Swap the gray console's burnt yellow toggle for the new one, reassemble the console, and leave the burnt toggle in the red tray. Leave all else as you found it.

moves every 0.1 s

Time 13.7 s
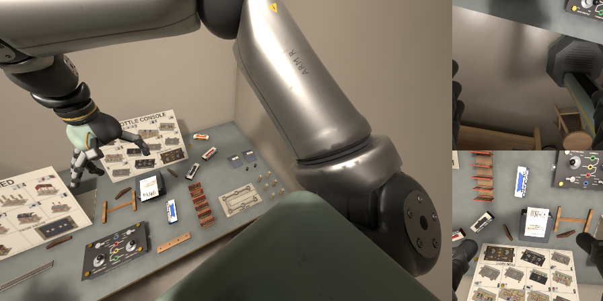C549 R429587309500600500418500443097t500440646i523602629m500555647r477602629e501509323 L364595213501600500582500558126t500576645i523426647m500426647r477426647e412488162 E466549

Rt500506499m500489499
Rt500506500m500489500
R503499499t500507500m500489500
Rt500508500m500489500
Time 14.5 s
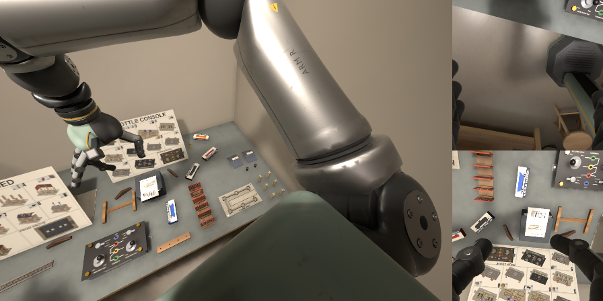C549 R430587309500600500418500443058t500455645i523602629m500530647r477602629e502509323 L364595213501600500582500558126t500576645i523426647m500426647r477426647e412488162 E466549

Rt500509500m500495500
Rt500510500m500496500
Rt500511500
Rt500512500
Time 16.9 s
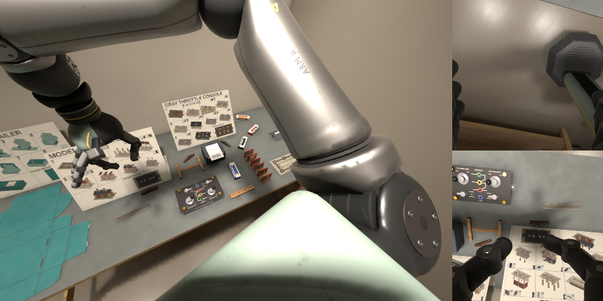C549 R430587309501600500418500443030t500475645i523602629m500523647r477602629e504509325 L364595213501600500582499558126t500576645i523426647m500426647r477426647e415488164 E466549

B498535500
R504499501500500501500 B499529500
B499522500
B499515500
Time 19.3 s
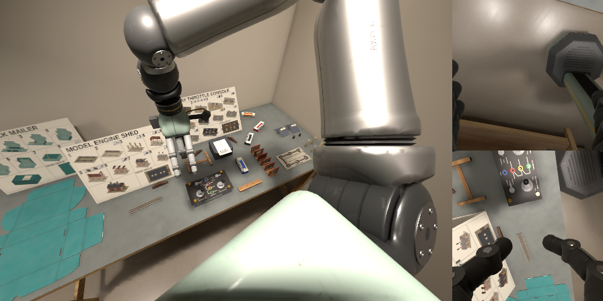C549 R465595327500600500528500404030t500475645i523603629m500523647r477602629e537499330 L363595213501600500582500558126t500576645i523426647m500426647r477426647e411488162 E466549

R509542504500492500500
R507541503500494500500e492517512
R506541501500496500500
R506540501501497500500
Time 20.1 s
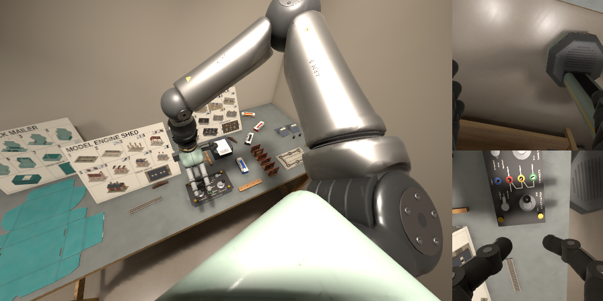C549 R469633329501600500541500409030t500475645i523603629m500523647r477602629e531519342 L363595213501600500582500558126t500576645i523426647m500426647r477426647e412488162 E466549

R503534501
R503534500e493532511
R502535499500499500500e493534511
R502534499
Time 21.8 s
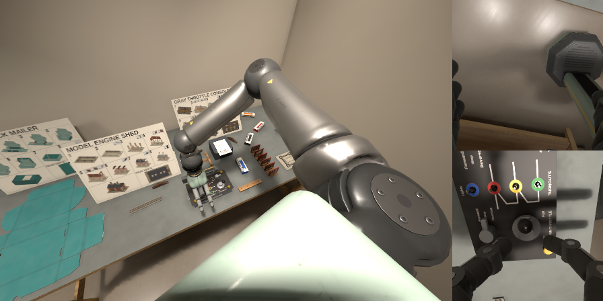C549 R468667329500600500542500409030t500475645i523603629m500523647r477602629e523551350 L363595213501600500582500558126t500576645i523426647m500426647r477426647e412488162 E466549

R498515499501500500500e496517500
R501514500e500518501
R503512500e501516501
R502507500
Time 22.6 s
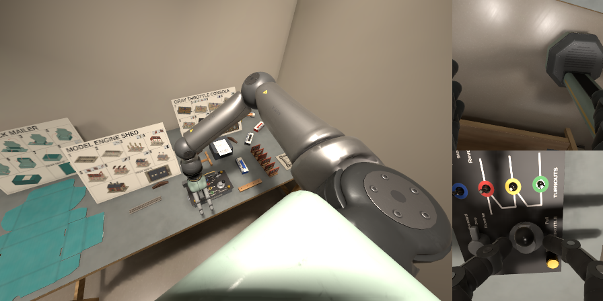C549 R468674329500600500542500409030t500475645i523603629m500523647r477602629e523558350 L363595213501600500582500558126t500576645i523426647m500426647r477426647e412488162 E466549

hold
Rt500505500m500495500
Rt500505500m500495500
Rt500505500m500495500
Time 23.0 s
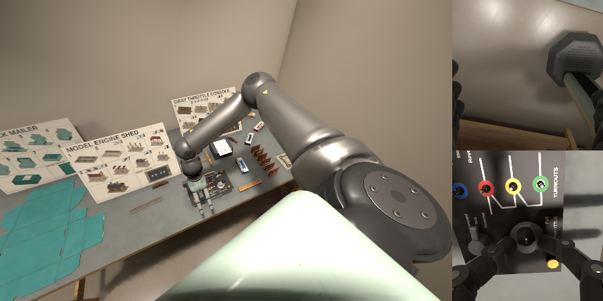C549 R468674329500600500542500409019t500481645i523603629m500517647r477602629e523558350 L363595213501600500582500558126t500576645i523426647m500426647r477426647e412488162 E466549

Rt500502500m500495500
Rt500504498i500499501m500492497r500499501
Rt500513494i500495504m500480490r500495504
Rt500521490i500494505m500469483r500494505
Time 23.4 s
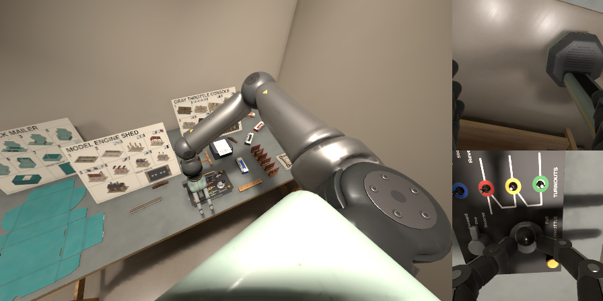C549 R468674329500600500542500409015t500482645i523601630m500515646r477601630e523558350 L363595213501600500582500558126t500576645i523426647m500426647r477426647e412488162 E466549

Rt500522489i500494505m500468482r500494505
Rt500522489i500494505r500494505
Rt500520492i500494505m500471485r500494505
Rt500513495i500493505m500480491r500493505
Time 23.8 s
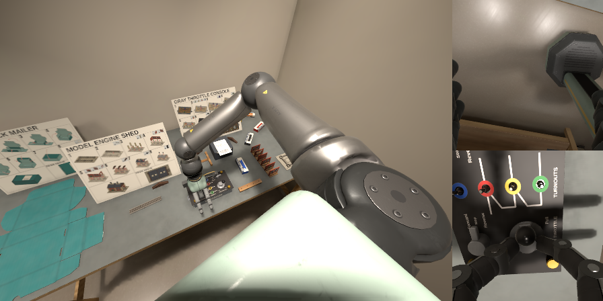C549 R468674329500600500542500409014t500483644i523594636m500514646r477594636e523558350 L363595213501600500582500558126t500576645i523426647m500426647r477426647e412488162 E466549

Rt500509497i500493504m500485494r500493504
Ri500493504r500493504
R501496500i500493504r500493504
R501492499i500493504r500493504
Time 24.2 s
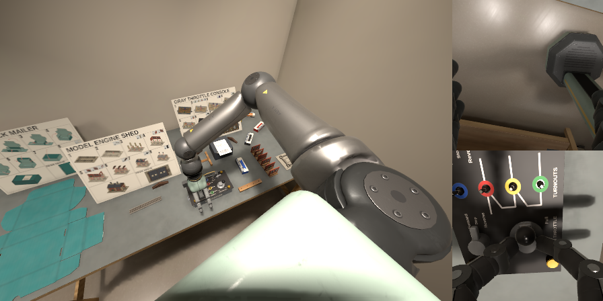C549 R468674329500600500542500409015t500482645i523586641m500515646r477586641e523558350 L363595213501600500582500558126t500576645i523426647m500426647r477426647e412488162 E466549

R498487499t500511496i500493504m500483493r500493504
R492482498t500510496m500485493
R476487494499500500500i500496501r500497501
R461493491
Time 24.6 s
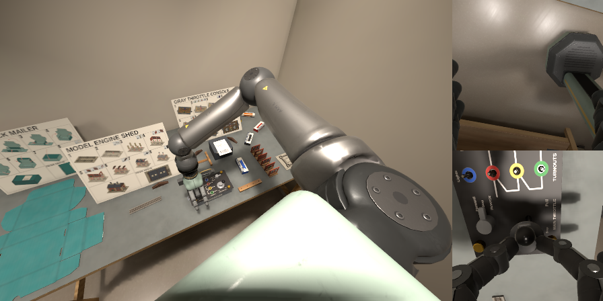C549 R462668328500600500542500409015t500482644i523579645m500515646r477580645e519555349 L363595213501600500582500558126t500576645i523426647m500426647r477426647e411488162 E466549

R454497489499500499500i500498500m500485494r500498500
R451499489
R452501489
R457504490500500500500e459507476
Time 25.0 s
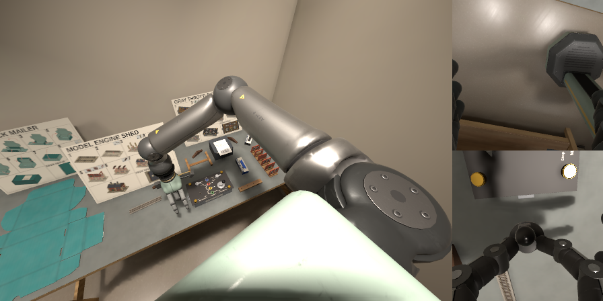C549 R442668323501600499542498409015t500483644i523577645m500515646r477577645e502558341 L363595213501600500582500558126t500576645i523426647m500426647r477426647e412488162 E466549

R466513492
R476523494
R488526497500500501500t500512495m500481492 L502499500
R497522499t500515494m500478490
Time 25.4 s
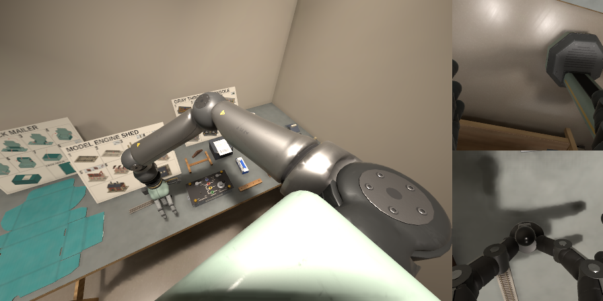C549 R430675320502600498542497409015t500483644i523577645m500515646r477577645e490565332 L364594213501600500582500558126t500576645i523426647m500426647r477426647e413488162 E466549

R501513500t500513495m500480491r500500501
Rt500510497i500500501m500485494
hold
Rr500499500
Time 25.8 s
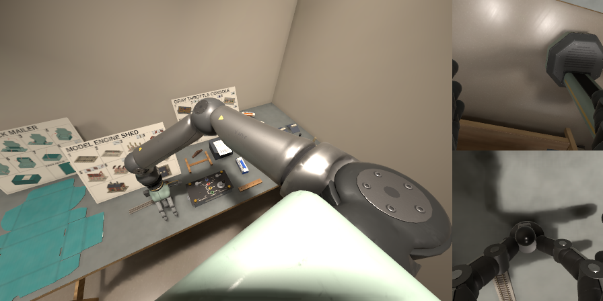C549 R430680320501600498542498409015t500483645i523578645m500515646r477578645e490567331 L364595213501600500582500558126t500576645i523426647m500426647r477426647e412488162 E466549

R501499500
hold
R501502500
R501507500
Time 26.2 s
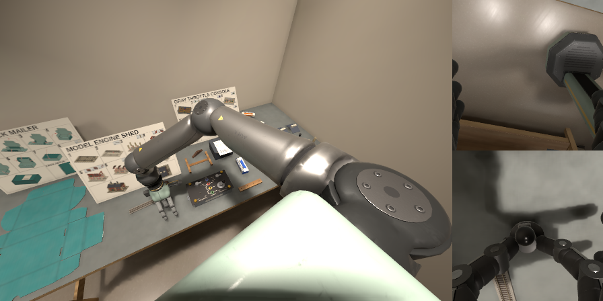C549 R429681321501600498542498409015t500483645i523577646m500515646r477577645e490567331 L364595213501600500582500558126t500576645i523426647m500426647r477426647e412488162 E466549

R500509500
R500507500
R501505500499500500500t500505498m500492497
Rt500499500m500499500
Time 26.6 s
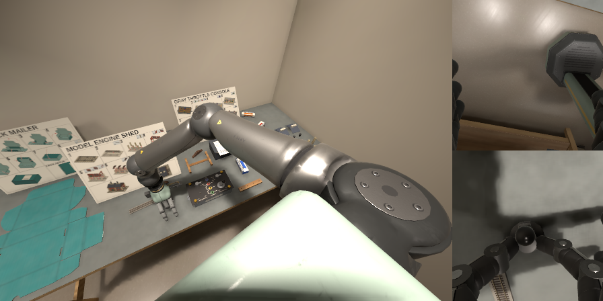C549 R429684321501600497542497409015t500482645i523577646m500515646r477577645e489570330 L364595213501600500582500558126t500576645i523426647m500426647r477426647e412488162 E466549

Rm500501500
Rt500499500
Rt500499500m500501500
Rt500499500
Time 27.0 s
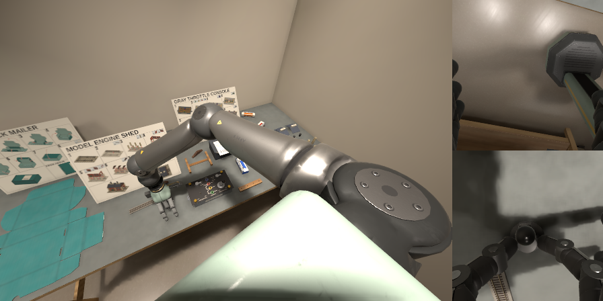C549 R429684321501600497542497409019t500481645i523577646m500517647r477577645e489570330 L364595213501600500582500558126t500576645i523426647m500426647r477426647e412488162 E466549

Rt500495500i500502499m500505500r500502499
Rt500494500i500513493m500506500r500512494
Rt500495500i500514492r500517491
Ri500514492
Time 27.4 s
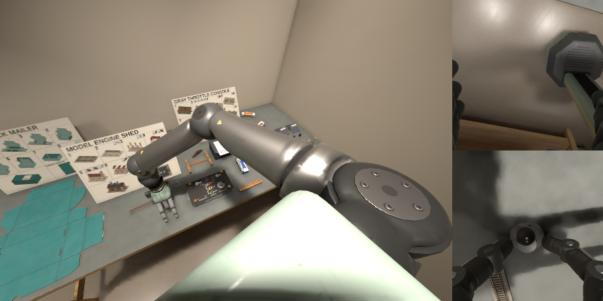C549 R429684321501600497542497409029t500476645i523588640m500522647r477589639e489570330 L364595213501600500582500558126t500576645i523426647m500426647r477426647e412488162 E466549

Rt500499500i500513491r500513491
Ri500512491r500510492
Rr500508493
hold
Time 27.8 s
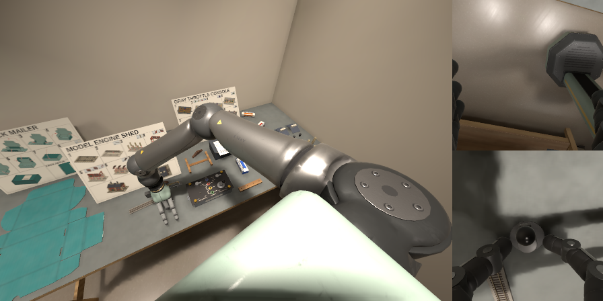C549 R429684321501600497542497409030t500475645i523601631m500523647r477601631e489570330 L364595213501600500582500558126t500576645i523426647m500426647r477426647e412488162 E466549

Ri500502498
hold
Ri500501499r500501499
R502492499i500503498
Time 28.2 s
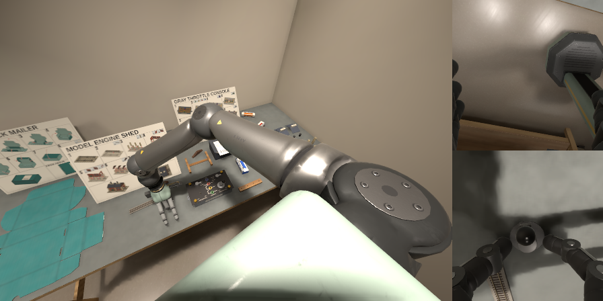C549 R429684321501600497542497409030t500475645i523600631m500523647r477602629e489570330 L364595213501600500582500558126t500576645i523426647m500426647r477426647e412488162 E466549

R502478499
R504466501i500502498
R510460503
R522465506e519473517
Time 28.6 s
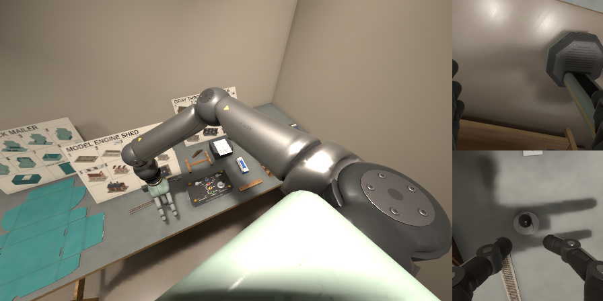C549 R431671321501600497542497409030t500475645i523603629m500523647r477602629e493562335 L364595213501600500582499558126t500576645i523426647m500426647r477426647e413488162 E466549

R537477511
R547488514500500500500
R551496515
R553499515501500500500
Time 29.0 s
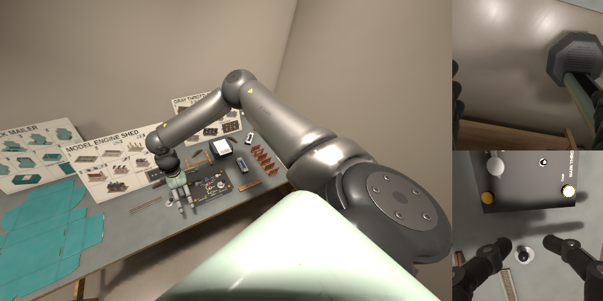C549 R451665328500600498542498409030t500475645i523603629m500523647r477602629e509555345 L364594213501600500582500558126t500576645i523426647m500426647r477426647e412488162 E466549

R553500515
R552500515e543492513
R552500515
R552500515
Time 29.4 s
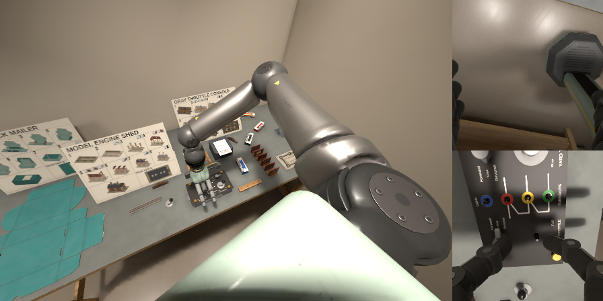C549 R474665335500600499542499409030t500475645i523603629m500523647r477602629e529552351 L363595213501600500582499558126t500576645i523426647m500426647r477426647e412488162 E466549

R552500515e552503506
R546500513e550507503
R537501510501500500500e538506500
R524500506
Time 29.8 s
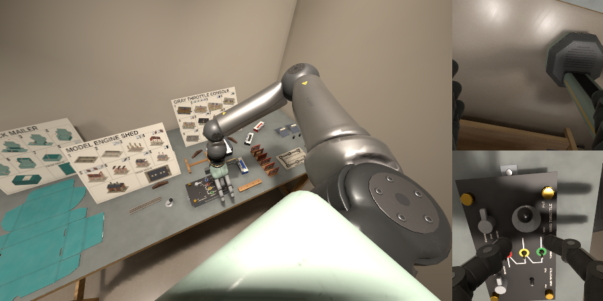C549 R491666340499600500542500409030t500475645i523603629m500523647r477602629e550554352 L363595213501600500582500558126t500576645i523426647m500426647r477426647e411488162 E466549

R509499502
R501499500500500499500
hold
hold
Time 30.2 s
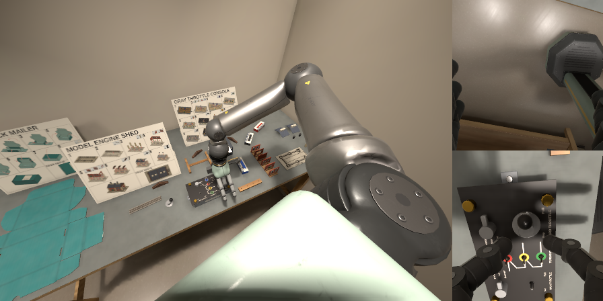C549 R492665341500600500542500409030t500475645i523603629m500523647r477602629e552554353 L363595213501600500582500558126t500576645i523426647m500426647r477426647e412488162 E466549

hold
R502508500
R501517500
R500520500
